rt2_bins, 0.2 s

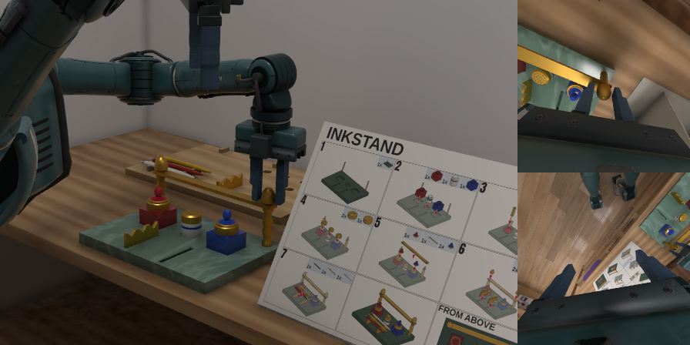R 332 -117 401, 0 0 -100, 0 100 0, 110. L 484 215 114, 0 0 -100, 80 -60 0, 33. Base. Camera 213 -1132 613, 17 93 -32, 98 -17 3

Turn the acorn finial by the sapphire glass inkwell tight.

0 128 128 128 128 128 128 0 128 128 129 128 128 212 179 128 128 128
